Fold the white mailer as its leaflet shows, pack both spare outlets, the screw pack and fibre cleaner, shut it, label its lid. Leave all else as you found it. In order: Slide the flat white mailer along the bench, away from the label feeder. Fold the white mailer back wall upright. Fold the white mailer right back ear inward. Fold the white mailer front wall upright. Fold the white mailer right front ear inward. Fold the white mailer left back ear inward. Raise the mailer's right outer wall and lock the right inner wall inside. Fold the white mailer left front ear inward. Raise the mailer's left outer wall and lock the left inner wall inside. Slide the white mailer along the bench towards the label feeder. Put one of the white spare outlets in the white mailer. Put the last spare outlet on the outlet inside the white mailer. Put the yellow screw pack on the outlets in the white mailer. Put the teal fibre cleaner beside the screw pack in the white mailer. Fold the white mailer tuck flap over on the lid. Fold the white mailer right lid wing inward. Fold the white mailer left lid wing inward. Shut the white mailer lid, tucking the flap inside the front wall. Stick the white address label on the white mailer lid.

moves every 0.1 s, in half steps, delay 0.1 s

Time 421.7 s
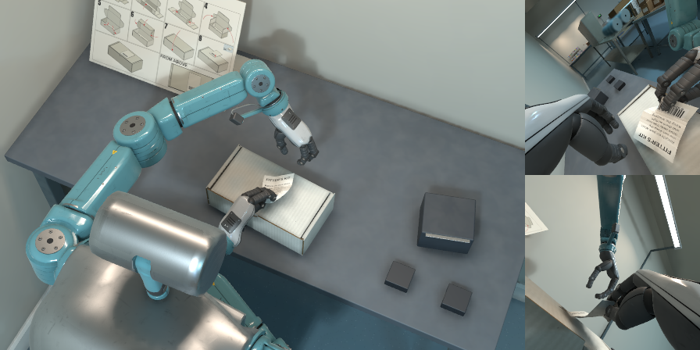C558 R496883471567542561531409528000t515549619i522557626m504553624e501903380 L511873495500600500415500553030t515476624i521431625m504430625e430835480

Rt499494501i499501498m500506500
Rt498493501m500507500
Rt498492502m500507501
Rt498491503i500500499m500507502
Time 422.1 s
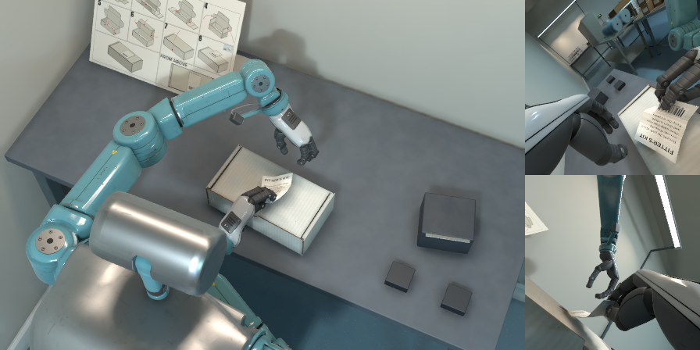C558 R496883471567542561531409528000t515549618i521558625m504555623e501903379 L511873495500600500415500553030t515476624i521431625m504430625e430835480

Rt499494502
Rt502490504i500503501m501503501
Rt502497502i500501501m500499500
Rt502500501i500499500m500498500
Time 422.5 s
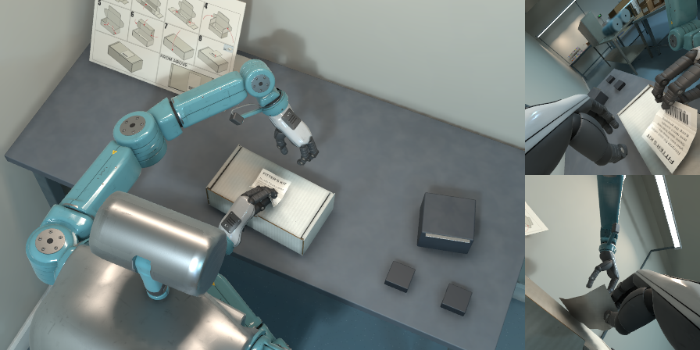C558 R496883471567542561531409528006t513539622i521559624m504562625e501903379 L511873495500600500415500553030t515476624i521431625m504430625e430835480

Rt501504499
Rt500495501i500501501m500499501
Rt500493502
Rt500492502
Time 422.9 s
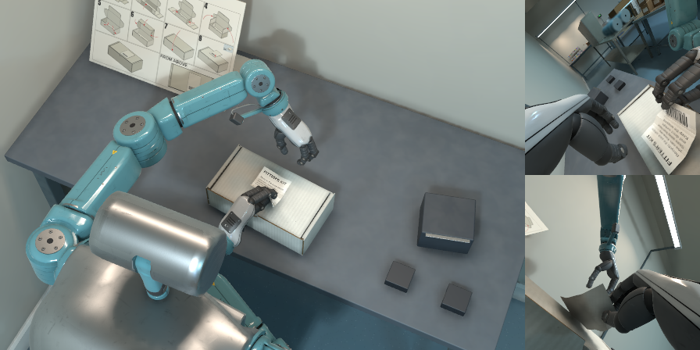C558 R496883471567542561531409528006t515538623i521559624m504560625e501903379 L511873495500600500415500553030t515476624i521431625m504430625e430835480

hold
hold
hold
R498498501497508493500e502492519
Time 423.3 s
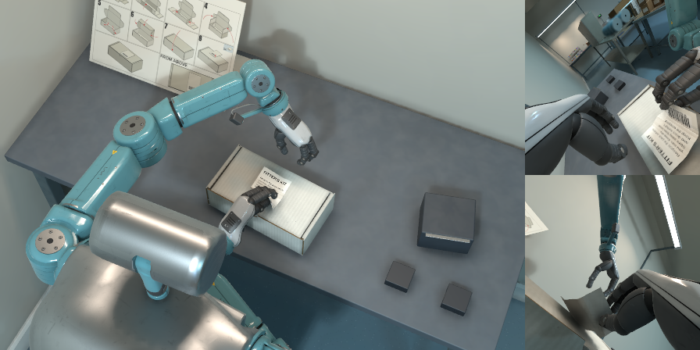C558 R496883471567542561531409528015t515531625i521561625m504560626e501903379 L511873495500600500415500553030t515476624i521431625m504430625e430835480

R496498502495516485500t501500500e503484536
R496498502494520481500t500501500e503482542
R498498501493520479500e502480540
R499502503494520481500t500502500e500480539
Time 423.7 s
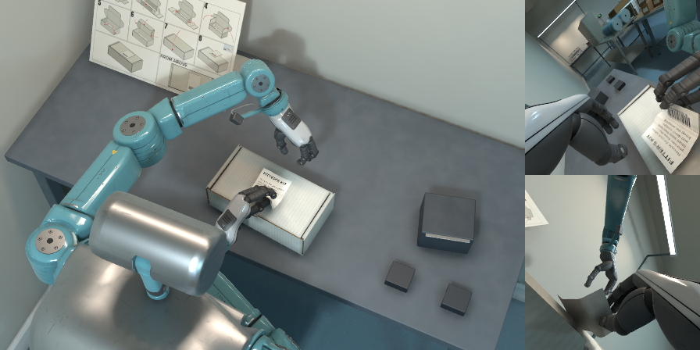C558 R496882471575538555527408528015t515531625i521561625m504560626e502900385 L511873495500600500415500553030t515476624i521431625m504430625e430835480

R499508503496520480500e497478538
R499512503496522480500t500502499e496478537
R499510503495520483500e495478533
R500506500497512488500e495488519
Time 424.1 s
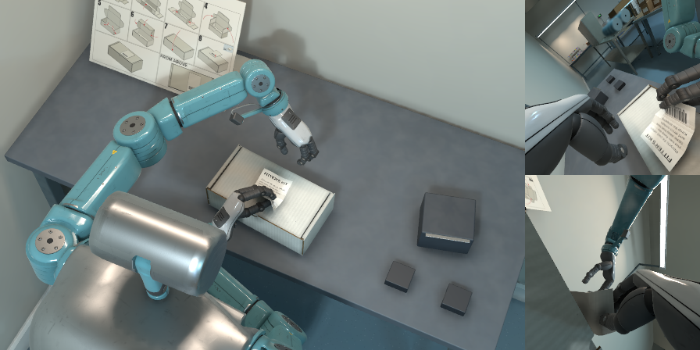C558 R496883471587528541517406528013t515533625i521561625m504560626e501896393 L511873495500600500415500553030t515476624i521431625m504430625e430835480

hold
hold
hold
hold
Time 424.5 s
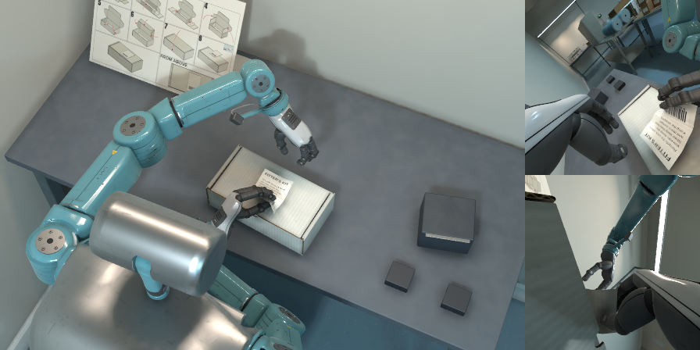C558 R496884471592522534512405529012t515534624i521561625m504560626e501894396 L511873495500600500415500553030t515476624i521431625m504430625e430835480

Lt501500500i500499500
Lt515495500i501489501m500495501
Lt540475492i502464497m500474504
Rt499499501 Lt550455477i504445486m500442496
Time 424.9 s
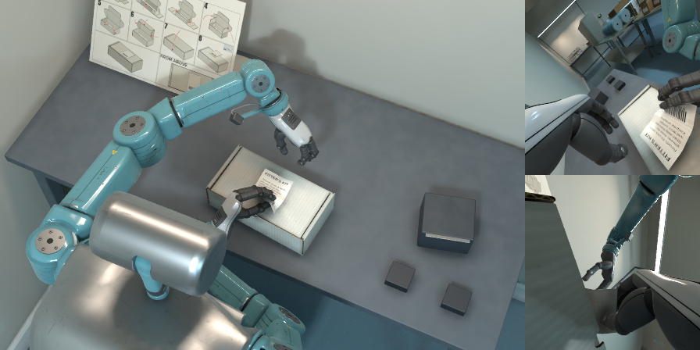C558 R496884471591522534512405529012t515534624i521561625m504560626e501894396 L511873495500600500415500553031t518475625i521428626m504429626e430835480

Lt536441461i505442473m500429480
Lt502440455i503464478m500449477
Lt487461470i501485488m501473480
Lt489484489i500494494m501493493
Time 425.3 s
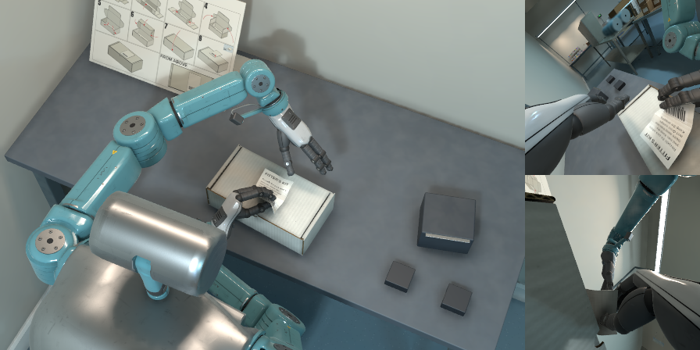C558 R496884471591522534512405529013t515533625i521561625m504560626e501894396 L511873495500600500415500553039t572415587i526364604m504357613e430835480

Lt496500502i497507507m500507505
Lt498514510i491537524m499544521
Rt500501499 Lt489528513i491571527m500588505
Lt477540508i495579514m502592467
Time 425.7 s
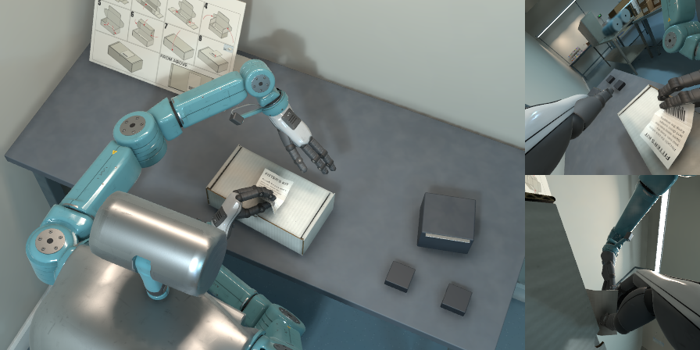C558 R496884471591522534512405529013t515533625i521561625m504560626e501894396 L511873495500600500415500553020t558402580i522371611m504364616e430835480

Lt468544497i499552502m502559449
Lt476532495i500523497
Lt486516494
Lt493506496
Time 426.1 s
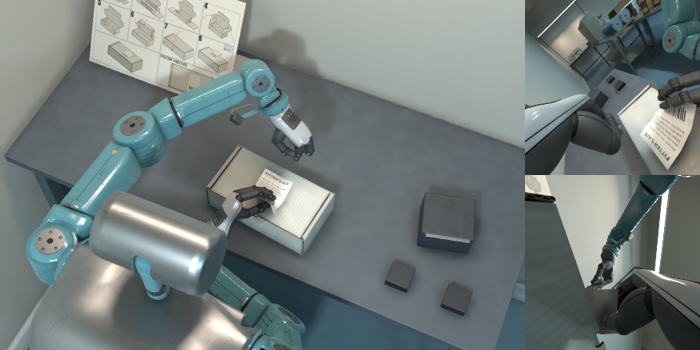C558 R496884471591522534512405529012t515534624i521561625m504560626e501894396 L511873495500600500415500553000t528449585i516445626m506456578e430835480

R501500502 L494502501499500498500t498503497i500503499
R506500504t501500500 L468512507495500493500t498502498i501503499
R511500506 L440522513493500488500i501504499m500500499e418532532
R514502507 L424526516491500484500e400538531
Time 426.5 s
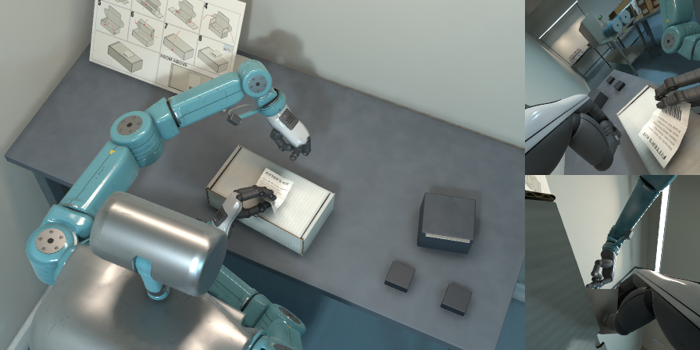C558 R496884471591522534512405529012t515534624i521561625m504560626e501894396 L510874495501600500415501553000t522455581i517449626m506456575e426837481

R513502505 L421528515488500483500e402542521
R510500502 L423528514488500483500e409542511
Rt500499501 L429528513489500485500
L457530506
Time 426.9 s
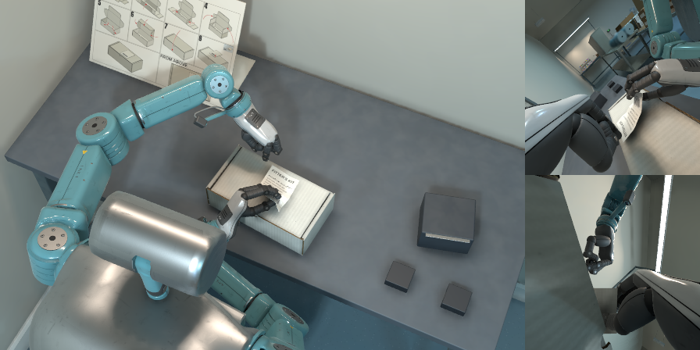C558 R499884472591522534512405529012t516534624i521561625m504560626e503894396 L495879498512599492416514553000t521456580i517452625m506456574e405845486

L487534499
Rt499500500 L502534495
L504532494500500500500
L501520497
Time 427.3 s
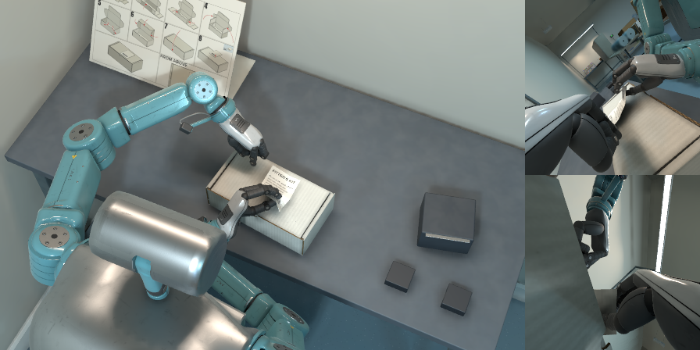C558 R499884472591522534512405529013t515533625i521561625m504560626e503894396 L488887498517598489417520552000t521456580i517452625m506456574e399850486

L502508499
hold
hold
Rt500501499 L512498497
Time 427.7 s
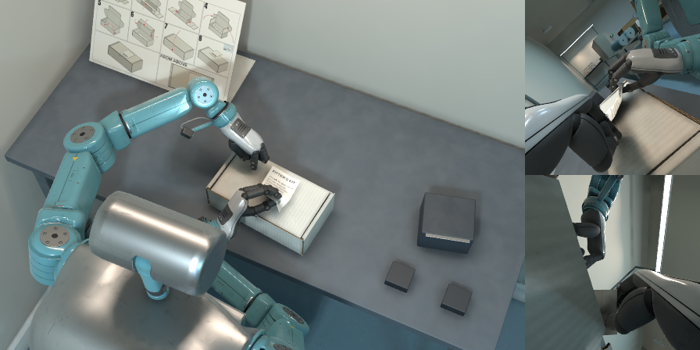C558 R499884472591522534512405529012t515533625i521561625m504560626e503894396 L488890498517598489417521552000t521456580i517452625m506456574e399852485

L525498493
L534498492
L532500493
L523500492
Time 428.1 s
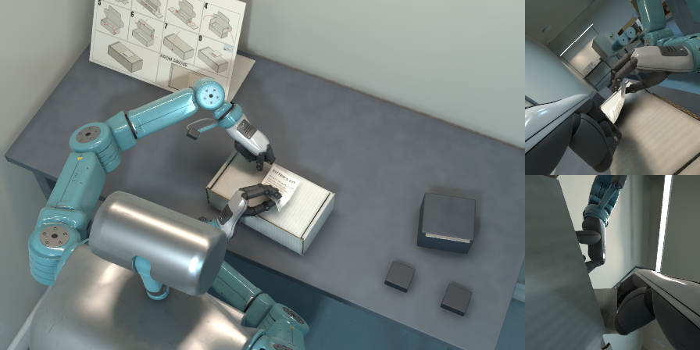C558 R499884472591522534512405529011t515534624i521561625m504560626e503894396 L492889497517598489417521552000t521456580i517452625m506456574e403852485

Rt500499500 L516500493
L514500492
L512498493
L505488496
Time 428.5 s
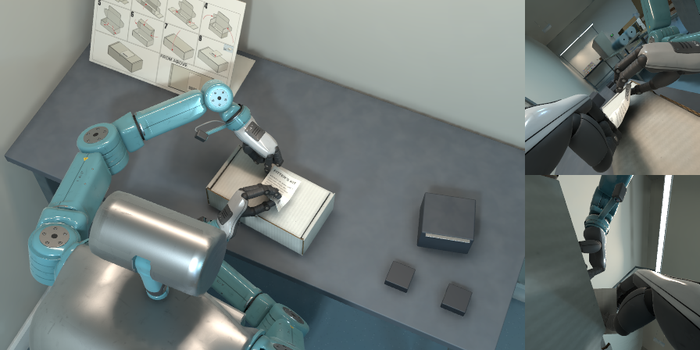C558 R499884472591522534512405529012t515534624i521561625m504560626e503894396 L496889495517598489417521552000t521456580i517452625m506456574e407852484

Rt501500501 L498478501
L511476495e506482504
L530480485
L545496474
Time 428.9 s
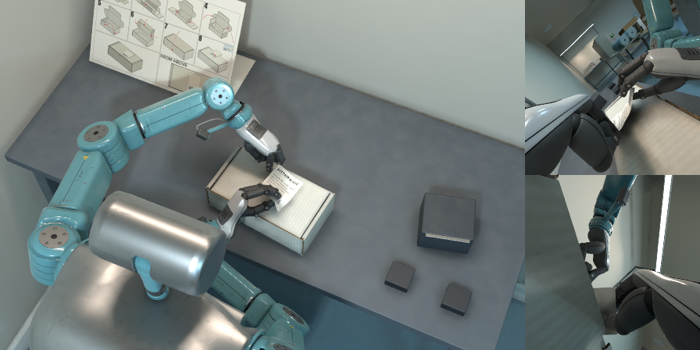C558 R499884472591522534512405529013t515533625i521561625m504560626e503894396 L498886494518598489417521552000t521456580i517452625m506456574e407850485

L550508469
L533510481
hold
L500502500
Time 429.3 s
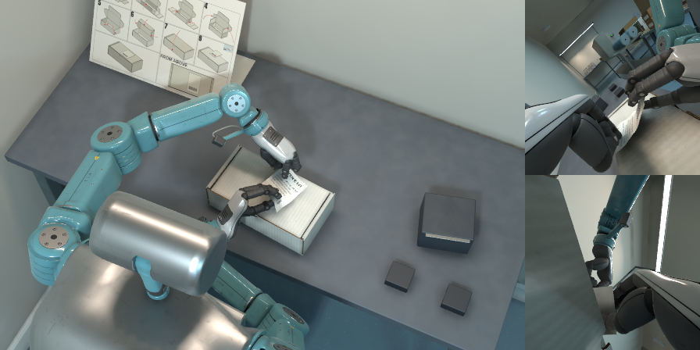C558 R499884472591522534512405529012t516533625i521561625m504560626e503894396 L507886489517598489417520552000t521456580i517452625m506456574e415849483

hold
Rt499500499
L502500499
L510504498
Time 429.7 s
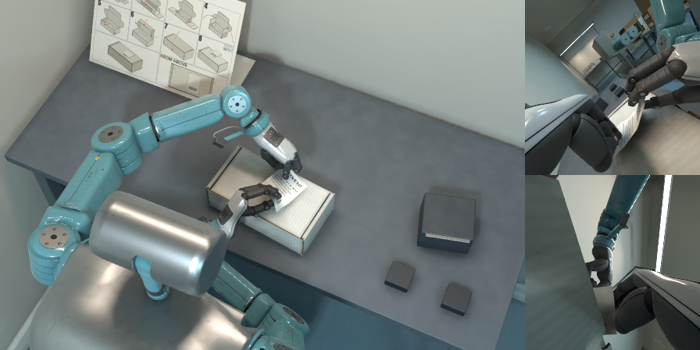C558 R499884472591522534512405529012t516533625i521561625m504560626e503894396 L507886489517598489417521552000t521456580i517452625m506456574e415850483

L518508496
L514512498
L504514500
R497502499 L495514502
